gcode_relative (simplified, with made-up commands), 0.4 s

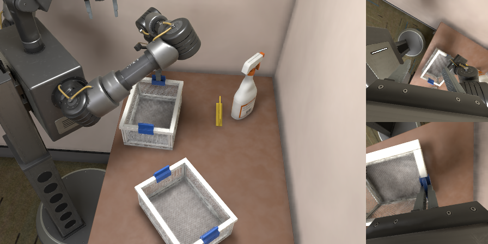R 462 -121 143, 1 0 -100, 72 69 1, 6. L 323 11 434, 0 0 -100, 87 -49 0, 80. Base. Camera -165 -1051 1166, 41 50 -76, 78 -62 1

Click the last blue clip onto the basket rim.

T1 G91 G1 X0.7 Y-0.3 Z-6.7 A0.2 B0.1 C-0.1 S19.4
